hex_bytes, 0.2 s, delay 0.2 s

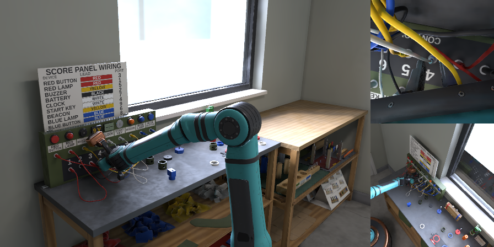R -375 590 1404, -55 36 76, -64 40 -65, 25. Camera 1508, 0 28 96, 100 -1 0

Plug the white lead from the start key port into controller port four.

8497D3689800800800C4C
